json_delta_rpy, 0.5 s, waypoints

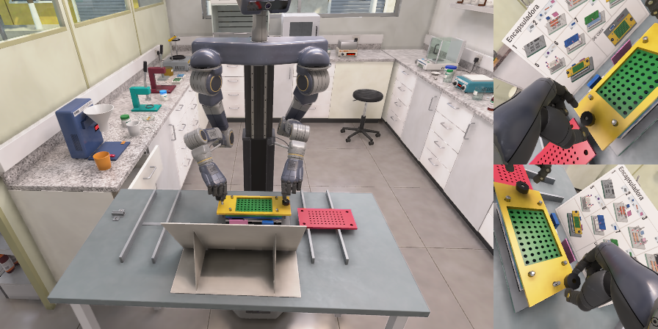R 349 -152 136, 0 0 -100, 77 63 0, 14, tips 15 26 124, 15 65 125, 7 45 63, -10 43 56, -22 42 51. L 338 107 142, 0 0 -100, -96 27 -1, 24, tips 15 -20 124, 16 -74 125, 6 -44 75, -10 -40 66, -21 -39 59. Base. Camera 1283 -4 854, -85 -4 -52, -3 100 -2

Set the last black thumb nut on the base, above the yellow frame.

{"right": {"position": {"x": -2.1, "y": 6.2, "z": -2.8}, "rotation": {"roll": 0.0, "pitch": 0.0, "yaw": 0.8}, "grip": 0.00, "thumb": {"thumb_x": 1.4, "thumb_y": 11.0, "thumb_z": -2.6}, "index": {"index_x": 1.5, "index_y": -10.2, "index_z": -3.0}, "middle": {"middle_x": 0.0, "middle_y": 0.1, "middle_z": 0.0}, "ring": {"ring_x": -0.1, "ring_y": 0.3, "ring_z": -0.2}, "little": {"little_x": 0.4, "little_y": 0.0, "little_z": 0.0}}, "left": {"position": {"x": 0.2, "y": -0.2, "z": -0.1}, "thumb": {"thumb_x": 0.2, "thumb_y": 0.1, "thumb_z": 0.0}, "middle": {"middle_x": -0.8, "middle_y": 0.0, "middle_z": -0.4}, "ring": {"ring_x": 0.0, "ring_y": -0.1, "ring_z": 0.2}, "little": {"little_x": 0.3, "little_y": 0.0, "little_z": 0.0}}}
